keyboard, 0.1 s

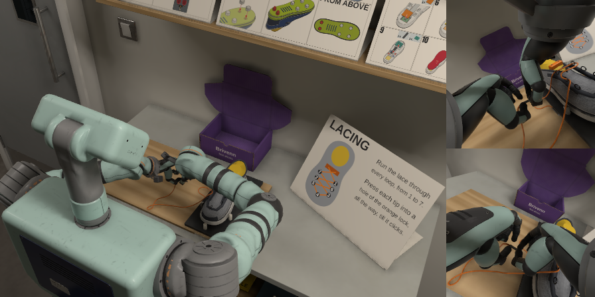R -122 1040 1036, -42 91 4, 54 21 82, 0, tips 15 32 90, 16 45 91, 6 37 56. L -133 1036 1047, 45 89 0, -48 24 -85, 3, tips 14 -28 90, 15 -51 92, 5 -37 61. Base. Camera 1150, 0 65 76, 100 0 0

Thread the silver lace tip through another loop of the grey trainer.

L> a2 r2 w1 x1
